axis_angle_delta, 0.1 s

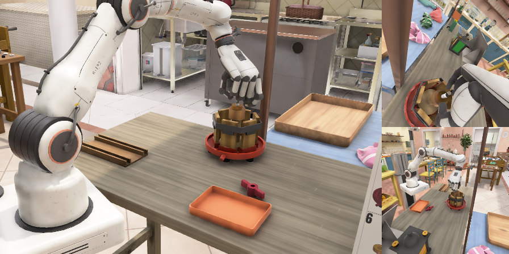R 718 109 179, -3 15 -99, 17 -97 -15, 27, tips 24 32 155, 24 100 156, 9 62 105, -14 57 94, -30 56 84. Base. Camera -152 -791 589, 56 74 -37, 80 -59 2

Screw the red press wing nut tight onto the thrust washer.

position: -0.6 -1.0 3.3; rotation: -0.09 -0.12 0.99 3.0; gripper: 2.8; thumb: 0.0 0.0 0.0; index: 0.0 0.0 0.0; middle: 0.0 0.0 0.0; ring: 0.0 0.0 -0.1; little: 0.0 0.0 0.0
base: 0.0 0.0 0.0
